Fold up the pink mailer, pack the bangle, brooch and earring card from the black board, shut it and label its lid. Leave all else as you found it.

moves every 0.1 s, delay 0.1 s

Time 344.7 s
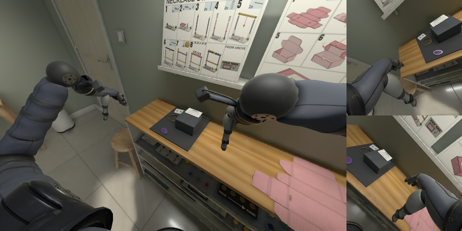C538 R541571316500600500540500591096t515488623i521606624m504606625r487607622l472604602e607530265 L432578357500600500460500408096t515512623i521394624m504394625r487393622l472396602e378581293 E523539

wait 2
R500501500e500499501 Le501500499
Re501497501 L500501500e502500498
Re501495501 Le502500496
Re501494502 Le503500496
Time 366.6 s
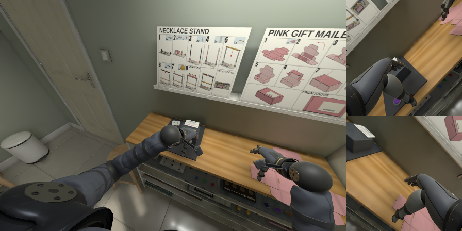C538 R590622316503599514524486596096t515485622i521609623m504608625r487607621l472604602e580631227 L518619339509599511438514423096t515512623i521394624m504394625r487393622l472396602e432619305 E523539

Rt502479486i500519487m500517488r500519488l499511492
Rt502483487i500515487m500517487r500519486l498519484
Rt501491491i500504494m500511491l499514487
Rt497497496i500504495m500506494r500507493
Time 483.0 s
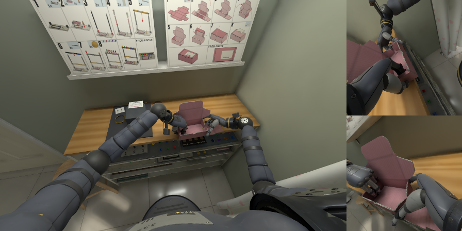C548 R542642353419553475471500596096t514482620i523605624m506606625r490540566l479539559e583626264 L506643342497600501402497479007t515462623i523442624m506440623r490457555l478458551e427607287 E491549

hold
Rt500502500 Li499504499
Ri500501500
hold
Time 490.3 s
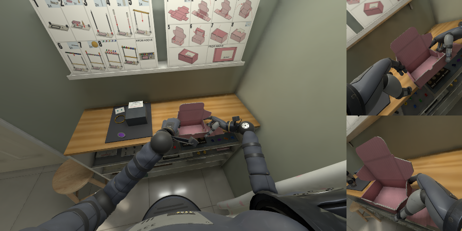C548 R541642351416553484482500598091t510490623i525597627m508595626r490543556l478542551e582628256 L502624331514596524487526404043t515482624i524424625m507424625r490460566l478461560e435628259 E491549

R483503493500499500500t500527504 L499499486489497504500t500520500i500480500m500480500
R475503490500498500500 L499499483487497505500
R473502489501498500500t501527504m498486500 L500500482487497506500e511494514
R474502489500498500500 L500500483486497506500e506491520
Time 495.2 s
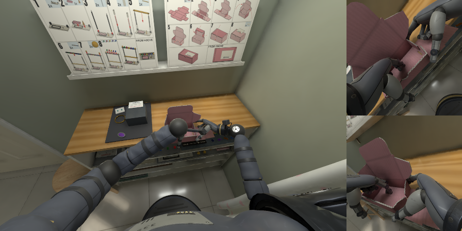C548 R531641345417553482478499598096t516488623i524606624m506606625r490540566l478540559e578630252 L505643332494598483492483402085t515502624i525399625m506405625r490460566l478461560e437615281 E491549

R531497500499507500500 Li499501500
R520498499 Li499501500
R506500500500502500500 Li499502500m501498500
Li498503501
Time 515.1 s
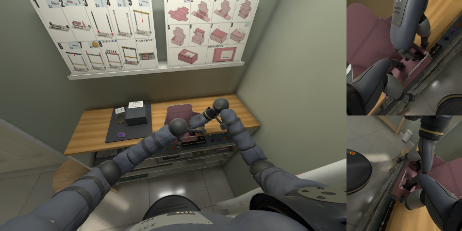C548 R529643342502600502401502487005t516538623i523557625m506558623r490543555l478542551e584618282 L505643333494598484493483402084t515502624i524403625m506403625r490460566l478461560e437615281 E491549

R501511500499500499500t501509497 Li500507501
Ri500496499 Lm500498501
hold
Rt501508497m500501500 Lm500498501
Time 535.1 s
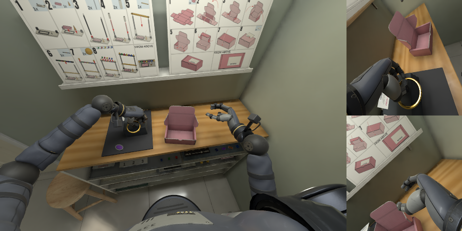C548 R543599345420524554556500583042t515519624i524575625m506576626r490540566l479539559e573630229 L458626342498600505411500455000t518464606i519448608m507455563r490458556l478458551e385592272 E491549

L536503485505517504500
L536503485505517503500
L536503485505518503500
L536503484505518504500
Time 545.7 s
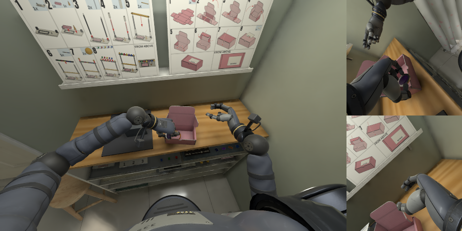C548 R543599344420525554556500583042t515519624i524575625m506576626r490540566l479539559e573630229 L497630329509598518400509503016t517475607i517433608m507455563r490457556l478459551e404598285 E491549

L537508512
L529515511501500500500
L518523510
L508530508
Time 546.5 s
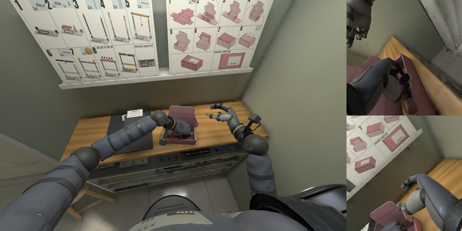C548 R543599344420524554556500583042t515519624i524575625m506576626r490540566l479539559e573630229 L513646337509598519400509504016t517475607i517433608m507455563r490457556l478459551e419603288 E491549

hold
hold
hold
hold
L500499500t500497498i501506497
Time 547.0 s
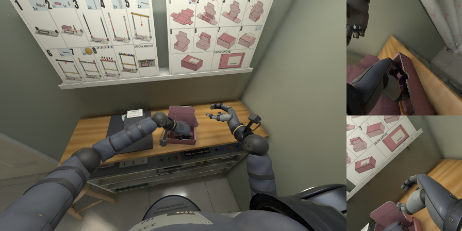C548 R543599344419524554556500583042t515519624i524575625m506576626r490540566l479539559e573630229 L513647337509598519400509504016t516475607i517433608m507455563r490457556l478459551e419604287 E491549

L500498500t500499499i500502499
Lt500501500i500499500
L499495499t500503500i500498500
L499482496t499504500i499496500
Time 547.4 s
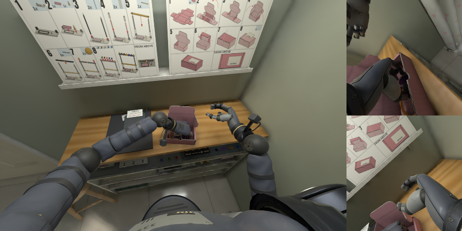C548 R543599344419524554556500583042t515519624i524575625m506576626r490540566l479539559e573630229 L512646337509598519400509504018t517476607i517433608m507455563r490457556l478459551e419603288 E491549

L498468493i499494500m500501503r500502502l500501502
L490465490t500501500m500501506r500501503l500501503
L480470488i500498499r500502506l500501503
L465480487t501500499m500500506r500501504l501501506
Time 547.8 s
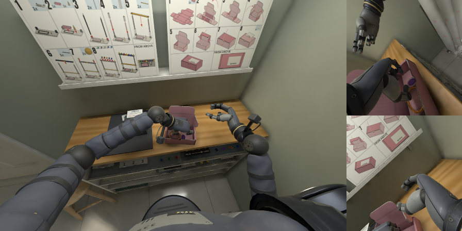C548 R543599344419524554556500583042t515519624i524575625m506576626r490540566l479539559e573630229 L506631332509598519400509504023t516479607i516427608m507456568r490459560l478460554e412599288 E491549

L455489487499499500500m499500506r500503504e459491483
L455492493499495500500r500502503
L461492500499490500500r500501503l500500502
L467492507499485500500m500500501
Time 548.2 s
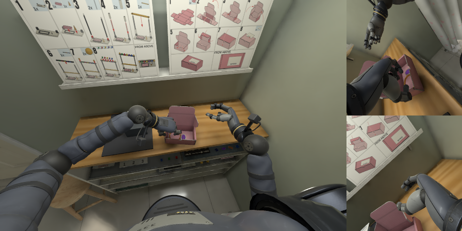C548 R543599344419524554556500583042t515519624i524575625m506576626r490540566l479539559e573630229 L490628330508598519400509496023t517479606i517427607m506456573r490461564l479460559e397596281 E491549

L471491513499482501500
L472491515498481501500r500499501
L471492515498481501500r500499501
L471493515499481500500
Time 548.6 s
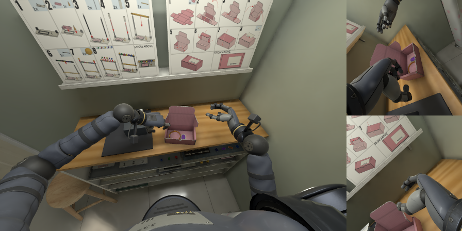C548 R543599344419524554556500583042t515519624i524575625m506576626r490540566l479539559e573630229 L475624337501598518407507465022t517479606i517427607m506456574r490460565l478460559e389594276 E491549

L472495515500481500500r500500501
L472497515499481501500
L472498514499481501500
L472499514499481501500
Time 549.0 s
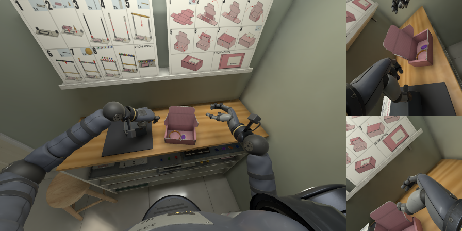C548 R543599344419524554556500583042t515519624i524575625m506576626r490540566l479539559e573630229 L464623343496599517418507443022t517479606i517427607m506456574r490460566l478460559e385593272 E491549

L472500514499481501500
L472500515499481501500
L472500515500481501500
L472501515500481501500
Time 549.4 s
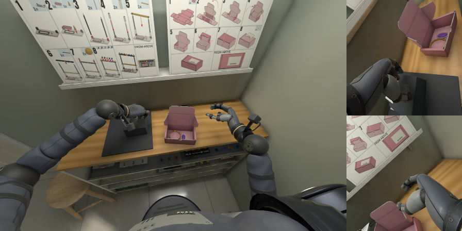C548 R543599344419524554556500583042t515519624i524575625m506576626r490540566l479539559e573630229 L451623349491599514438505421022t517479606i517427607m506456574r490460566l478460559e383592270 E491549

L472501514499481501500
L471501514499481501500
L472500515499481501500
L472501515499481501500
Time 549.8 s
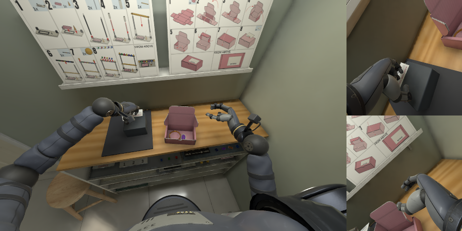C548 R543599344419524554556500583042t515519624i524575625m506576626r490540566l479539559e573630229 L438623355487599508463503407022t517479606i517427607m506456574r490460566l478460559e383592270 E491549

L473502514500481500500
L473503514500481501500
L472504514499481501500
L472505515499481501500
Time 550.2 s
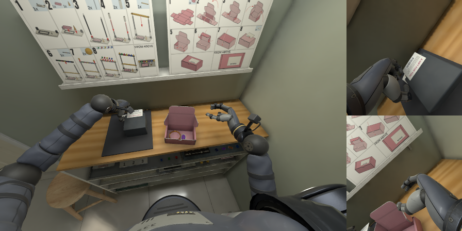C548 R543599344420524554556500583042t515519624i524575625m506576626r490540566l479539559e573630229 L424625362484599502495502400022t517479606i517427607m506456574r490460566l478460559e385593272 E491549

L472507515499481501500
L472508515499481501500
L472509515499481501500e506498509
L473509514500481501500
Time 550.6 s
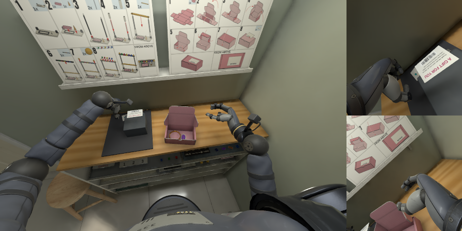C548 R543599344419524554556500583042t515519624i524575625m506576626r490540566l479539559e573630229 L414628368484599496521500402023t517479606i517427607m506456574r490460566l478460559e388592275 E491549

L476512513500483501500
L482523509500488500500
L490531505500494500500
L496523502
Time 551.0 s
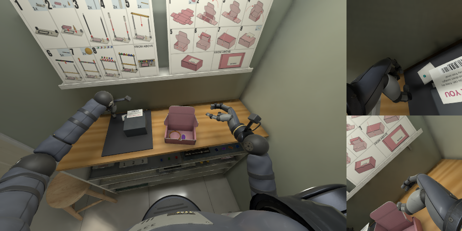C548 R543599344420524554556500583042t515519624i524575625m506576626r490540566l479539559e573630229 L406637372485599493539500408023t517479606i517427607m506456574r490460566l478460559e391594278 E491549

L499508500
hold
hold
hold
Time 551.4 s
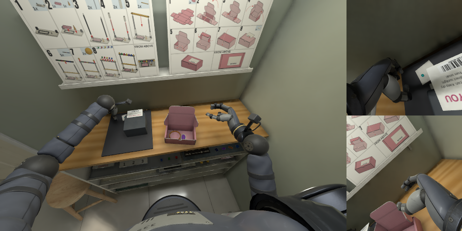C548 R543599344419524554556500583042t515519624i524575625m506576626r490540566l479539559e573630229 L405639372484599493539500408023t517479606i517427607m506456574r490460566l478460559e392595277 E491549

hold
L507500502502501494500t498508504i498491504
L514500504504503488500t498510507i498490507
L517500504506504486500
L516500504506504486500
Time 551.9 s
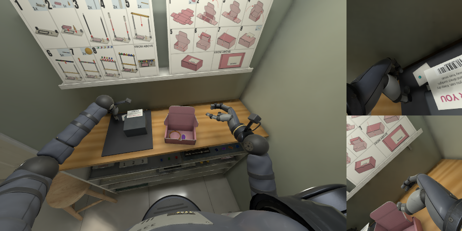C548 R543599344419524554556500583042t515519624i524575625m506576626r490540566l479539559e573630229 L410639373495600497536499407034t515487611i515419613m506456574r490460566l478460559e391597275 E491549

L513502504505504487500
L510507503504503490500
L506513502502501494500
L503516501
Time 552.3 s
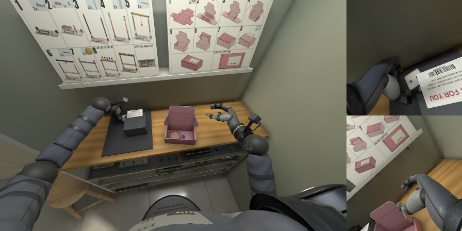C548 R543599344419524554556500583042t515519624i524575625m506576626r490540566l479539559e573630229 L416641375512599504531500405037t515489613i515417614m506456574r490460566l478460559e392600273 E491549

L500515500
L500513499
L500508499
hold
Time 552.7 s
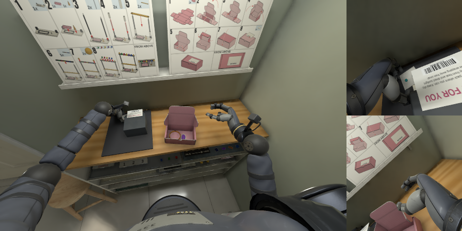C548 R543599344419524554556500583042t515519624i524575625m506576626r490540566l479539559e573630229 L416647375513599504531500405038t515489613i515417614m506456574r490460566l478460559e393601273 E491549

hold
Li501500500
L500504500t501496496i501504494
Lt502487494i502512493
L500504500
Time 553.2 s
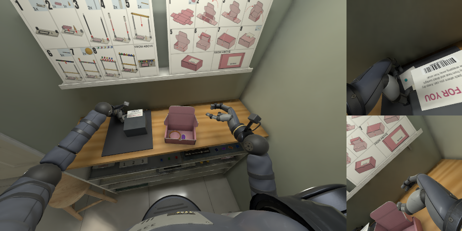C548 R543599344419524554556500583042t515519624i524575625m506576626r490540566l479539559e573630229 L416648375513599504531499405031t516485610i516422610m506456574r490460566l478460559e393601273 E491549

L500502500t501490497i501510498
L500501500t499501500i500503499
L500502500t500498499i501505498m500500498r500500498l501500499
L500503500t500497499i501506497m500500497r500500497l501500497
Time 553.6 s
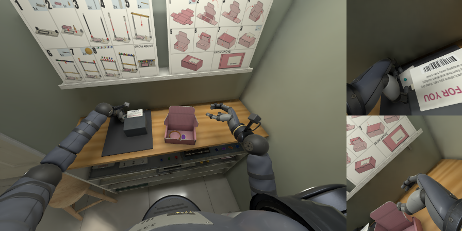C548 R543599344419524554556500583042t515519624i524575625m506576626r490540566l479539559e573630229 L416648375513599504531500405028t516484608i516425609m506456574r490460566l478460559e393602273 E491549

Lt500496499i501505498
L500503499m500500497r500500497
Lm500500497r500500497l500500498
Lm500500497l500500498
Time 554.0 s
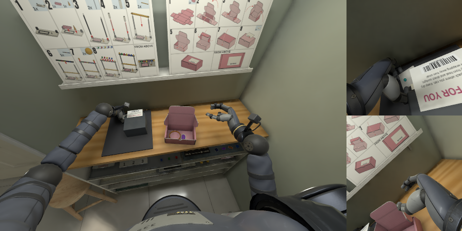C548 R543599344419524554556500583042t515519624i524575625m506576626r490540566l479539559e573630229 L416648375513599504531500405029t516484608i516425608m506456570r490460562l479460556e393602273 E491549

Lm500500497r500500497l500500498
Lm500500497r500500497l500499498
L500502500
L500498500m500500497r500499498l500499498
L498492499e494494500
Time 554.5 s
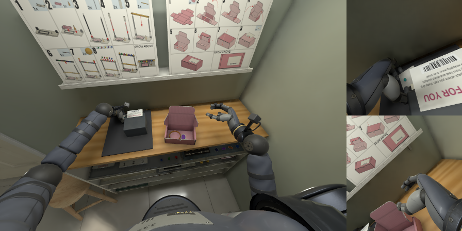C548 R543599344419524554556500583042t515519624i524575625m506576626r490540566l479539559e573630229 L416648375513599504531500405029t516484608i516425608m506456566r490460559l479459553e393602273 E491549

L493484498
L489479496m500499498r499499499l500499498
L486473493
L486469490
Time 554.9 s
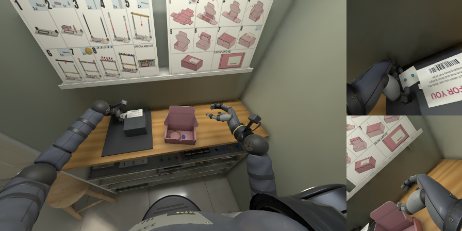C548 R543599344419524554556500583042t515519624i524575625m506576626r490540566l479539559e573630229 L412639373513599504531500405029t516484608i516425608m506455563r490459557l478458551e388598271 E491549

L490464487r500499499
L497462484500501500500
L506467482501505501500
L513476480502510503500
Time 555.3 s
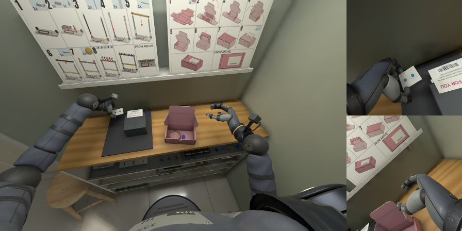C548 R543599344419524554556500583042t515519624i524575625m506576626r490540566l479539559e573630229 L410626368513599505530501405029t516484608i516425608m506455562r490458556l478458551e382593267 E491549

L520487479502514504500
L524494479502517504500
L527497479503518504500
L527497479504518505500
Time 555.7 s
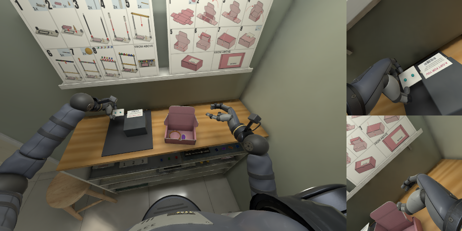C548 R543599344419524554556500583042t515519624i524575625m506576626r490540566l479539559e573630229 L418620358508600506508506401029t516484608i516425608m506455562r490458556l478458551e378592262 E491549

L527498479503518505500
L527497479503518504500
L528498480503518504500e495496494
L527498481503518505500
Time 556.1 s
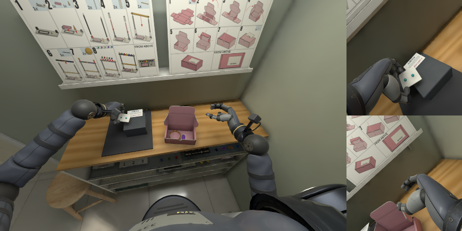C548 R543599344419524554556500583042t515519624i524575625m506576626r490540566l479539559e573630229 L430619349503599510481511403029t516484608i516425608m506455562r490458556l478458551e376592258 E491549

L528498483504518505500
L529499485503518504500
L529500488503518504500
L530500491504518505500
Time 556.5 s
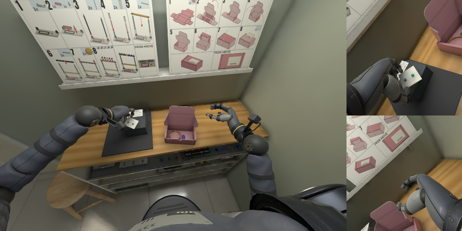C548 R543599344419524554556500583042t515519624i524575625m506576626r490540566l479539559e573630229 L444619342498599516451513414029t516484608i516425608m506455562r490458556l478458551e376592259 E491549

L530502493503518505500
L530502495503517504500
L531502495504517504500
L532502495504518505500
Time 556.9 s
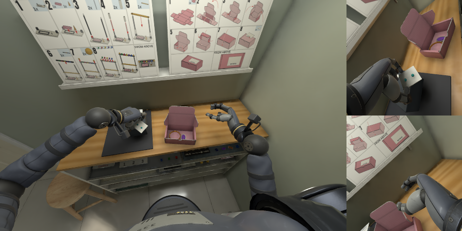C548 R543599344420524554556500583042t515519624i524575625m506576626r490540566l479539559e573630229 L455619340496598521432513428029t516484608i516425608m506455562r490458556l478458551e380594264 E491549

L531501495503518505500
L531502495503518505500
L531502495504518505500
L531502495504518504500
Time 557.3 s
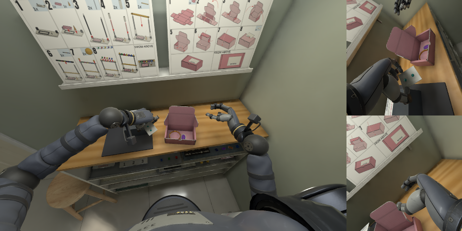C548 R543599344420524554556500583042t515519624i524575625m506576626r490540566l479539559e573630229 L469620337495596528414510451029t516484608i516425608m506455562r490458556l478458551e386594272 E491549

L531502495503518504500
L531502495503517505500
L531502495503517505500
L531503495503518505500
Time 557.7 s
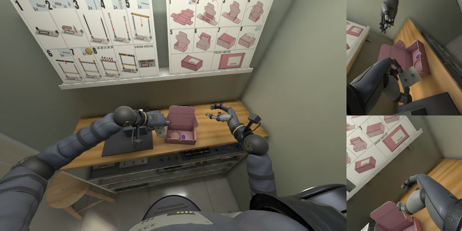C548 R543599344420524554556500583042t515519624i524575625m506576626r490540566l479539559e573630229 L483621336497594534403505476029t516484608i516425608m506455562r490458556l478458551e394594280 E491549

L531503498503517504500
L532504503503514503500
L535507511502508502500
L536510517
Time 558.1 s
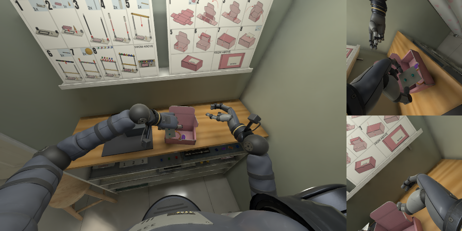C548 R543599344420525554556500583042t515519624i524575625m506576626r490540566l479539559e573630229 L499623337500592539400500499029t516484608i516425608m506455562r490458556l478458551e405594289 E491549

L530516517
L522523513
L511530506
L502532502
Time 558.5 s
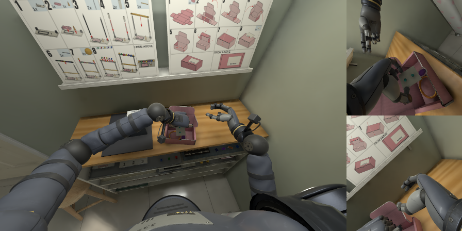C548 R543599344420524554556500583042t515519624i524575625m506576626r490540566l479539559e572630229 L509633343499592539400499499029t516484608i516425608m506455562r490458556l478458551e415597291 E491549

L499529500
L499523500
L500518499
L500513499
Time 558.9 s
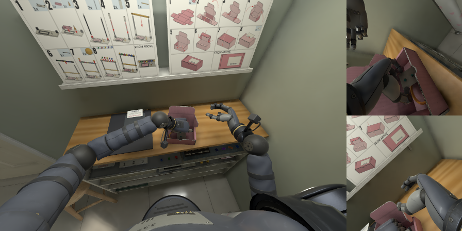C548 R543599344419524554556500583042t515519624i524575625m506576626r490540566l479539559e573630229 L509643343500592539400500499029t516484608i516425608m506455562r490458556l478458551e416602288 E491549

L500508499
hold
Lt501495499i500504499r500499499
hold
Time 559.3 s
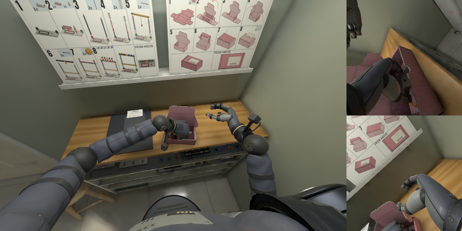C548 R543599344419524554556500583042t515519624i524575625m506576626r490540566l479539559e573630229 L509646342500592539400500499029t516484608i516425608m506455562r490458556l478458551e416602287 E491549

Rt500498500i500502500m500502499 Lt501496499r500499500
L500499501t500499500i500501500r500500501
Rm500501500 L500498501t499501501i500499500
L500497500t499503504i500498500r500501500
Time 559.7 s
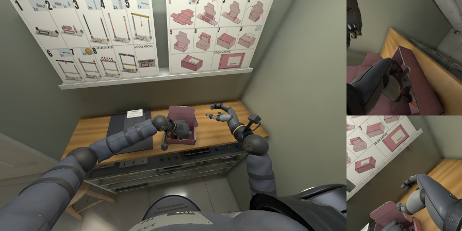C548 R543599344419524554556500583045t515517624i524577625m506577625r490540566l479539559e573630229 L509646343500592539400500499029t516484608i516425608m506455562r490457556l478458550e416602288 E491549

L500495499t499503505i500496501
L499482500i499493506m500501504r500502503l500501503
L498468499t500502501m500501506r500501505
L492466493497500500500m500499507r500501504l501502506
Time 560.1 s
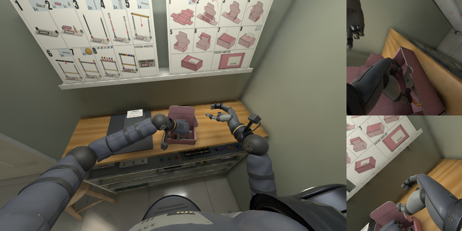C548 R543599344419524554556500583045t515517624i524577625m506577626r490540566l479539559e573630229 L509640343500592539400500499035t515487613i516419611m506456564r490459558l478459552e415599289 E491549

L484472486493500500500m500500506r500501506l500501503e482485504
L472483478489500500500m500500506
L465491472487500500500r500500504l500500502
L469493475488497498500r500500502
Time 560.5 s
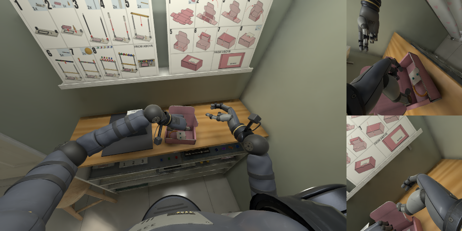C548 R543599344419524554556500583045t515517624i524577625m506577626r490540566l479539559e573630229 L498629333500597526400500499037t516488612i515417614m506456573r490460565l478460556e405594288 E491549

L478492483491493495500
L487491492496488493500r500500501l500500502
L492492499500485492500
L494492502501484491500
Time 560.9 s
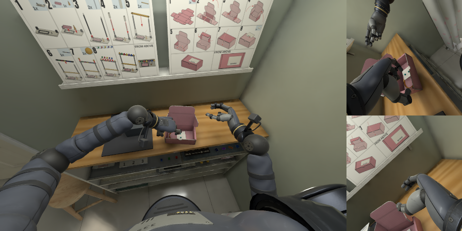C548 R543599344419524554556500583045t515517624i524577625m506577626r490540566l479539559e573630229 L491625329506598520402509483037t516488612i515417614m506456574r490460566l478460559e396596281 E491549

L494491502501484491500l501501501
L493491501502483491500
L494491501502483491500
L494492501502484491500
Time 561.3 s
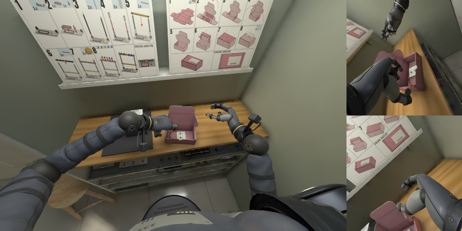C548 R543599344419524554556500583045t515517624i524577625m506577626r490540566l479539559e573630229 L489622329513596523410522462037t515488612i515417614m506456574r490460566l479461560e392600273 E491549

R498499502 L493492501502484491500
R489495514505500500500e502501513 L492492502502484491500
R480491528509501500500e498503526 L492492502501484491500
R476489534511501499500e495504533 L493493502501483491500
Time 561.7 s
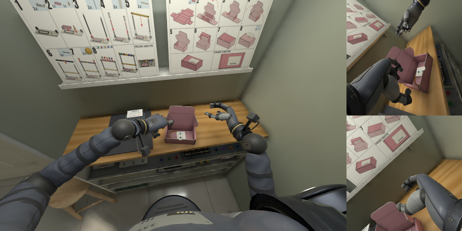C548 R539597349420522555556496583045t515517624i524577625m506577626r490540566l479539559e573631236 L486618330520593530426534443037t515488612i515417614m506456574r490460566l479461560e392606265 E491549

R475490533511501499500e489504532 L494494503502483491500
R476493526509501499500e490503526 L493495503502484491500
R476496518506501500500e492501519 L493496502502484491500
R477501509e493501512 L494496503502484491500
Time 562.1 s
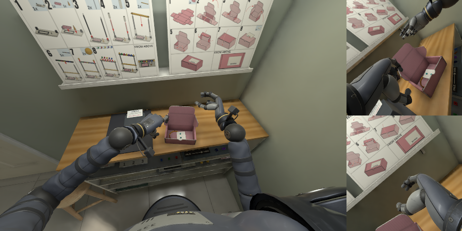C548 R529593362421515559557483581045t515517624i524577625m506577626r490540566l479539559e569632247 L483615332525589537448545427037t515488612i515417614m506456574r490460566l479461560e396615256 E491549

R480504503501500500500e493501505 L495497504502483492500
R488503501e495501502 L496498506502483492500
L497500507501484491500
L497501508501484491500
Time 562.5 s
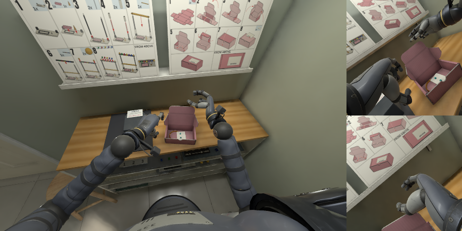C548 R522594364421514559557482580045t515517624i524577625m506577626r490540566l479539559e567633249 L481614335526584547477552418037t515488612i515417614m506456574r490460566l479461560e406623248 E491549

L498502508502483491500
L499503509502483492500
L499503509502484492500
L498504508502484491500e530510488
